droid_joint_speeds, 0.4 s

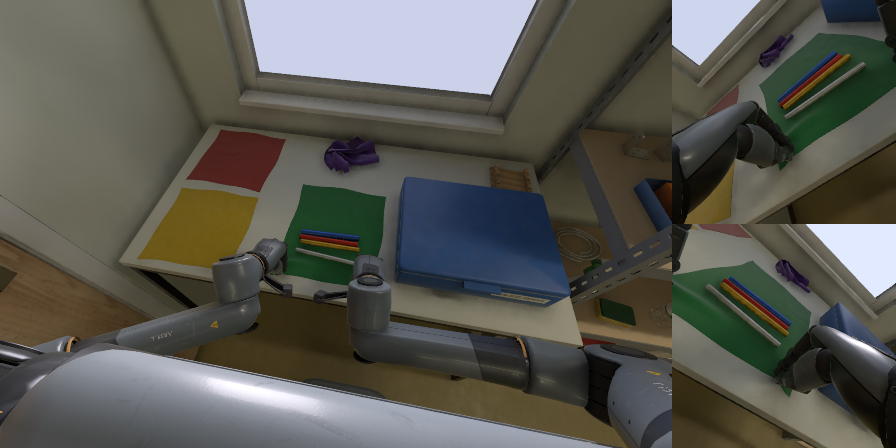R joints 28 34 -85 112 -9 -81 96, 398 0 816, 3 0 -100, 100 -2 3, 0, tips 15 43 123, 24 50 125, 6 49 125, -13 48 121. L joints -9 56 -48 123 -10 -54 71, 400 203 817, 2 0 -100, -100 2 -2, 0, tips 15 -43 124, 24 -49 125, 6 -48 125, -13 -47 121. Torso joints 735. Base. Head 10 56. Camera 119 12 1478, 55 10 -83, 17 -99 0

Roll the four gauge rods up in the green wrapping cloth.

[0.00, 0.01, 0.01, 0.02, 0.01, -0.01, -0.01, 1.00, -0.004, -0.054, 0.023, 0.002, 0.048, 0.019, 0.000, 0.036, 0.009, -0.001, 0.018, 0.000, 0.00, 0.00, 0.00, 0.01, 0.00, -0.01, 0.00, 0.99, -0.004, 0.056, 0.022, 0.002, -0.049, 0.019, 0.000, -0.045, 0.014, -0.004, -0.020, 0.000, 0.000, 0.000, 0.000, 0.000, 0.00, 0.00]
